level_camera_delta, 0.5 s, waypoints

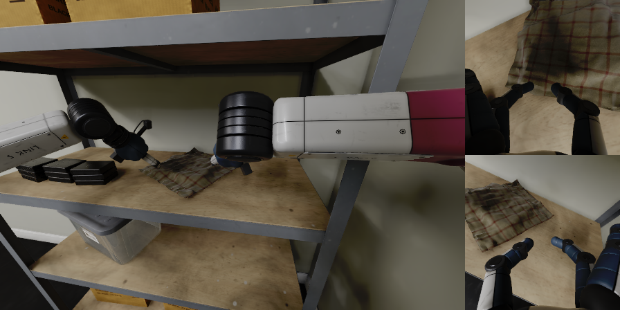R 1 160 393, -6 49 87, 92 -30 24, 29, tips 0 -24 145, 23 102 129, 0 22 146, -23 102 129. L -287 232 505, 13 75 64, 85 26 -47, 28, tips 0 24 145, 23 -102 129, 0 -22 146, -23 -103 129. Camera 1253, 0 38 93, 100 0 0

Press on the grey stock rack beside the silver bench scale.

R500500500499501500501t500500500i500500499m500501500r500500499 L509539496494496499501t500500500i500500500m500500500r500500500
